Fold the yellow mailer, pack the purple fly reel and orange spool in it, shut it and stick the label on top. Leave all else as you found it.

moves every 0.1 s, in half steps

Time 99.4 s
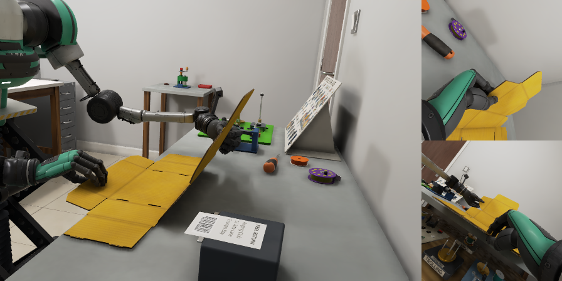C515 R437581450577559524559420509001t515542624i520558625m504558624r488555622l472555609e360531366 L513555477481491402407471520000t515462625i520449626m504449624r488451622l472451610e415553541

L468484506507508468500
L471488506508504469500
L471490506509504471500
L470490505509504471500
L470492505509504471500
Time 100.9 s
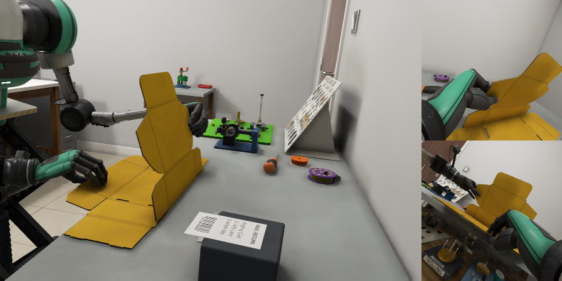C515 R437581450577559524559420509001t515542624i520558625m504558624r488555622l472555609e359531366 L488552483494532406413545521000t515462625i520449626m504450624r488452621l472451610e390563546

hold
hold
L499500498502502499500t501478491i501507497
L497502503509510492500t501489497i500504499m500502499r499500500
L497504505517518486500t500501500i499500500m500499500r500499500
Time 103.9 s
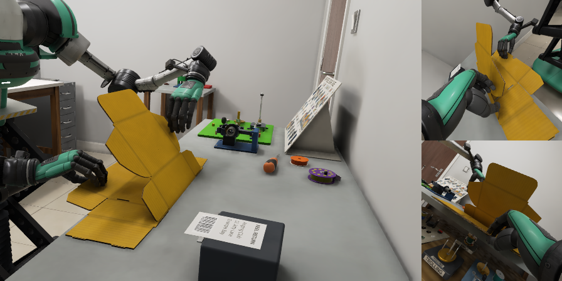C515 R437581450577559524559420509001t515542624i520558625m504558625r488555622l472555609e360531366 L480555491497600495538506592031t515477624i521432626m504430625r488429621l472427610e429536555

L501516473t501488497i500508498m500504499r500505500l500505500
L503520469t502477493i500513497m500506498
Rt503516494i500491497m501492497 L504518468496500501500t502476492i500513496m501507497r500505500l501505500
L504518468t503475489i499513495m501508497
L503520466496500501500t502485493i499509497m500507498r500506500l500505500
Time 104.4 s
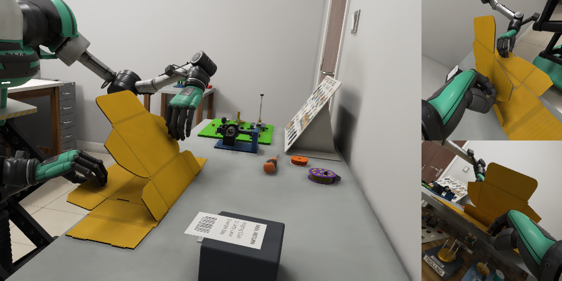C515 R437581450577559524559420509001t516541624i521558625m504558625r488555622l472555609e359531366 L481559483498600495541506591000t516454618i521446622m505439623r488436621l473434610e430537550

L505524462494500502500t501494498i500505499m500503500
L508530459493500504500t499516506i501493503m499496503r500501500
L509532458491500505500t499512506i501497503m500499503r500503500l500504500
L509532458491500505500t499508505i500498503r500504500l500506500
L508526469491500502500t500501502i500501501m500503501l500506500
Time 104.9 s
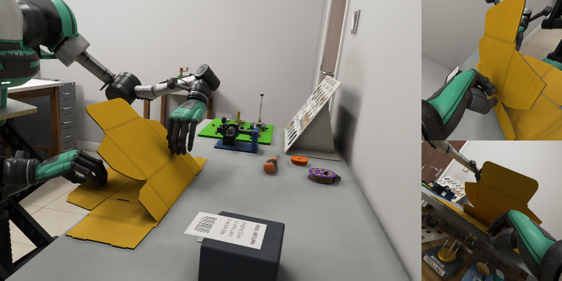C515 R437581450577560524559420509001t516541624i521558625m505558625r488555622l472555609e359531366 L482567472494599488540513591007t514465624i521444625m504440625r488441621l472440610e431538542

L507522484t500497500i500504500m500504500r500504500l501506500
L505522490496500501500t501496500i500504500m500505500r500504500l501505500
R501506502 L508524494t500496500m500505500r500504500
L506520495498500501500m500505500r500504500
Lt500495500m500504500
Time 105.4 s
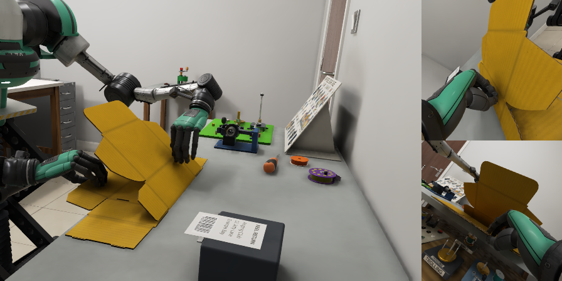C515 R437581450577559524559420509001t516541624i521558625m505558625r488555622l472555609e359531366 L484571469493599484540517590000t514462625i521451624m504447625r488447621l473447610e431538539

Lt501496499i500499501m500501500
Lt501494498i500501500m500500499
Lt501494498m500501500
Lm500501500
hold
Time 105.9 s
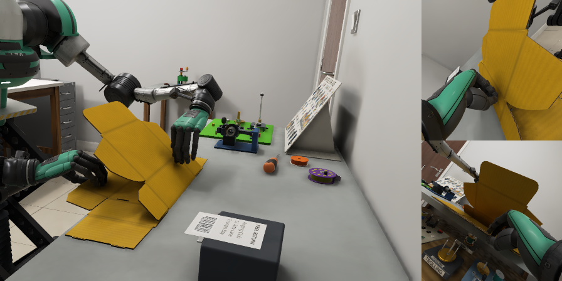C515 R437581450577559524559420509001t516541624i521558625m505558625r488555622l472555609e360531366 L484571468493598484540517590000t514461624i520451625m504449625r488449621l473447610e431538539

hold
L500510503
L500516503i501500500
L500520503
L500524503
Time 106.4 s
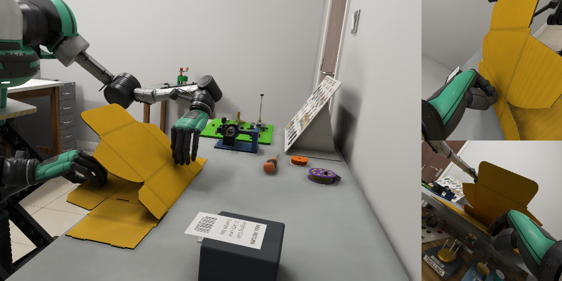C515 R437581450577559524559420509001t516541624i521558625m505558625r488555622l472555609e360531366 L484572468493598484540518590000t514460624i521451625m504449625r488449621l473447610e431538539

L500528506501498502500t501495498
L500532506t501496498
L498536507
L498540507
L496542508i500498501
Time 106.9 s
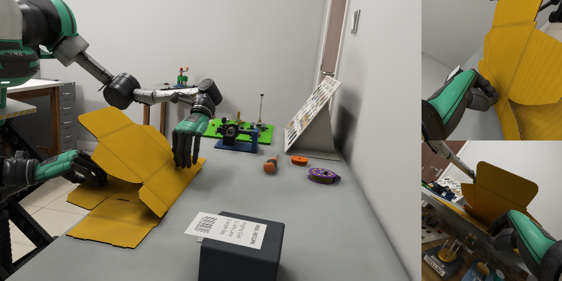C515 R437581450577559524559420509001t516541624i521558625m505558625r488555622l472555609e360531366 L485574468494598483539519590000t513461624i521453624m504449625r488449621l473447610e431539538

L496544508
L495542507
hold
Lt502495499i501495502
hold
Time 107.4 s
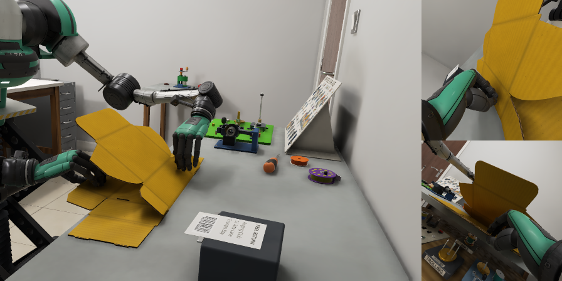C515 R436581450577559524559420509001t515541624i521557625m505558625r488556622l472555609e359531366 L485575468494598483539518590000t512463624i520455623m504449625r488449621l473447610e430539538

hold
Lt502495498i502494502
hold
hold
hold
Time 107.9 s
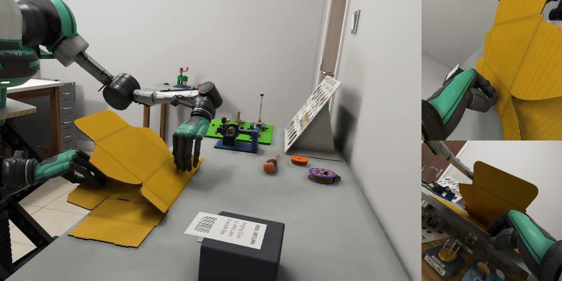C515 R436581450577559524559420509001t515541624i521557625m505558625r488556622l472555609e359531366 L485576468494598483539518590000t513462624i521455623m504449625r488449621l473447610e430539538

Ri500492497r500497499 Lt501496499i501494502
hold
hold
L494530508
hold
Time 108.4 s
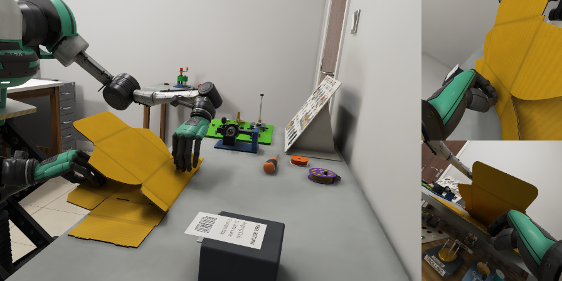C515 R437581450577559524559420509001t515541624i522557625m505558625r487555622l472555609e359531366 L485576468494598483539518590000t512462624i521454623m504449625r488449621l473447610e430539538

hold
hold
hold
hold
hold
